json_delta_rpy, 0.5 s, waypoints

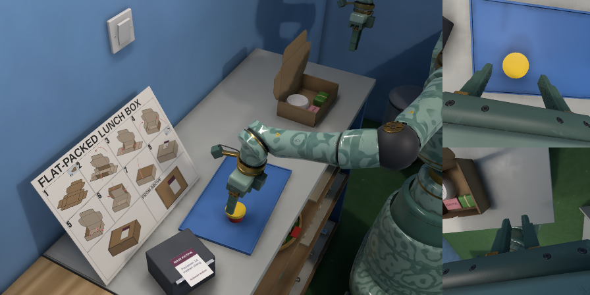R 428 -219 141, 0 24 -97, -2 -97 -24, 19. L 452 578 82, 20 0 -98, -2 -100 0, 80. Base. Camera 60 1347 971, 38 -66 -64, -87 -50 0

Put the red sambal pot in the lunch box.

{"right": {"position": {"x": 0.6, "y": -0.1, "z": -0.4}}, "left": {"position": {"x": 10.5, "y": 0.2, "z": -49.1}, "rotation": {"roll": -0.1, "pitch": 0.3, "yaw": 0.0}}}
